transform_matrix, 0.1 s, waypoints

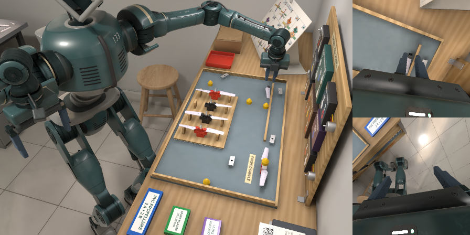R 280 -302 1059, 0 0 -100, 4 -100 0, 110. L 408 629 837, -11 14 -98, 85 53 -1, 20. Base. Camera 910 -468 1589, -54 54 -65, 73 69 -3
right matrix: 0.999 0.041 0.001 0.280 0.041 -0.999 0.000 -0.302 0.001 0.000 -1.000 1.059; gripper: 0.110
left matrix: -0.516 0.850 -0.105 0.408 0.838 0.527 0.145 0.629 0.179 -0.013 -0.984 0.837; gripper: 0.020
base: 0.000 0.000 0.000

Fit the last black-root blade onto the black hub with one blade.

right matrix: 0.999 0.037 -0.001 0.281 0.037 -0.999 0.001 -0.302 -0.001 -0.001 -1.000 1.059
left matrix: -0.507 0.856 -0.102 0.408 0.843 0.517 0.150 0.629 0.181 -0.009 -0.983 0.807
